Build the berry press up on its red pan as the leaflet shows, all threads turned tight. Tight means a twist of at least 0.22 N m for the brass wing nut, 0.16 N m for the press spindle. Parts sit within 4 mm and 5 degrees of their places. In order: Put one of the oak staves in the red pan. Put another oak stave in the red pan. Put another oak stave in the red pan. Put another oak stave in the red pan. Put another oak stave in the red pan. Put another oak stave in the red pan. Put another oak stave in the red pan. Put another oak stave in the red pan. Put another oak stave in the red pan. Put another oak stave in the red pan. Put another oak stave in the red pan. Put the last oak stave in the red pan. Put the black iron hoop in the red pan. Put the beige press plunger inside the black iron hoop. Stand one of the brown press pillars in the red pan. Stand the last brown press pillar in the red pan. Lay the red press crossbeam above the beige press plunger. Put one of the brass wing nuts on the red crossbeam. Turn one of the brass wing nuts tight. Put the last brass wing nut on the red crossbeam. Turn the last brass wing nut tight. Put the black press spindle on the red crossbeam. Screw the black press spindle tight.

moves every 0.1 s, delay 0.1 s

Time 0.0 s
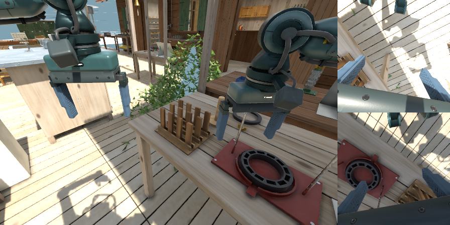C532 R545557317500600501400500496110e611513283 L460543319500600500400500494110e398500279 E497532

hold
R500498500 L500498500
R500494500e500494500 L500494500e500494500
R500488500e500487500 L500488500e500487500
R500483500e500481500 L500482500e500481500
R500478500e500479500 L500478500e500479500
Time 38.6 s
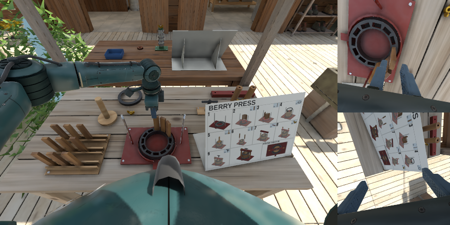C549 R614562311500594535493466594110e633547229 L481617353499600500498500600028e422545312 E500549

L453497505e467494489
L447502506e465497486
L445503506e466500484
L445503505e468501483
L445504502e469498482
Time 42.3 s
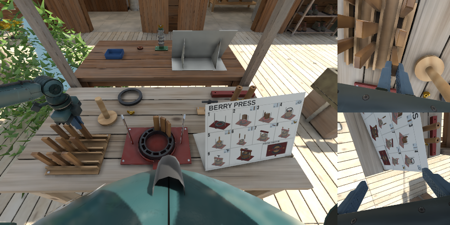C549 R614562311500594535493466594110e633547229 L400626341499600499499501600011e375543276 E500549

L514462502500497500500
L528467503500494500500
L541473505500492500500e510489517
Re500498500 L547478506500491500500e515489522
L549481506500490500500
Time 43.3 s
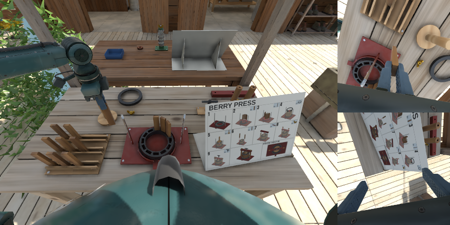C548 R614562311500594535493466594110e633546229 L438599346498600499472500596011e387534292 E500549

L549481506500490499500
L549481506500490500500
L548483505500491500500
L546486505500491500500
L536498504500493500500e528496513
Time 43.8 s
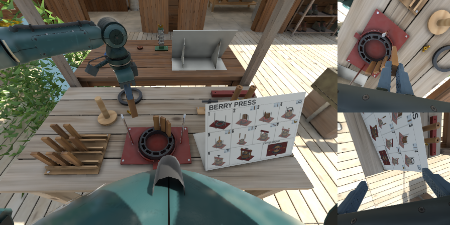C549 R614562311500594535493466594110e633546229 L464589349499600499455500590011e404529305 E500549

L523514503500495500500
L512532502
L505545501501499499500
L501550500
L499549499e502521501
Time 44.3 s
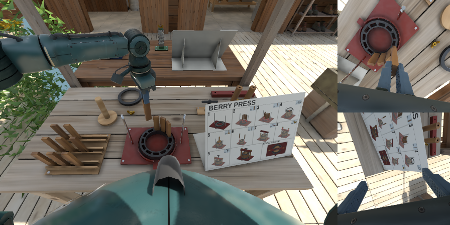C549 R614562311500594535493466594110e633546229 L476599351499600499448500586011e414534309 E500549

L500539500
L500527500
L500515500
hold
hold
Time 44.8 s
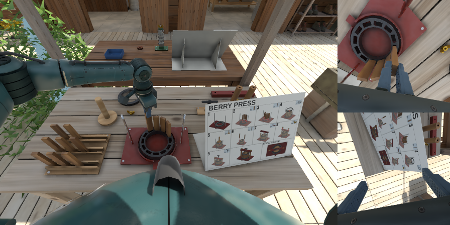C549 R614562311500594535493466594110e633546229 L475618351499600500448500586011e415542310 E500549

hold
hold
L499504500
L499508500
L500513499
L500515500
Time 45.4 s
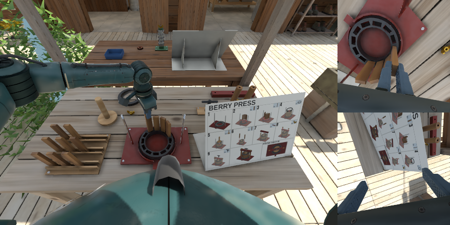C549 R614562311500594535493466594110e633546229 L475620351499600500448500586011e415543310 E500549

L500517500
L500516500
L500510500
hold
hold
